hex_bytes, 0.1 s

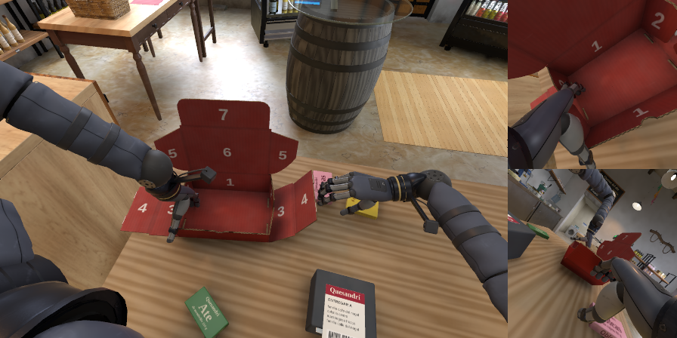R 207 556 343, -58 81 7, -81 -59 6, 70, tips 15 4 124, 21 89 126, 4 89 125, -13 90 122, -27 92 108. L -168 583 303, 5 87 -49, 0 -49 -87, 96, tips -13 17 115, 21 -130 106, 4 -129 104, -14 -132 103, -31 -125 84. Base. Head 20 50. Camera 1422, 0 76 65, 100 0 0

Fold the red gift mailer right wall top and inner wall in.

80089887E79E7D580E44F800800800800800800800800800800800800800800800800800800800800800000800800800800800800800800800800800800800800800800800800800800
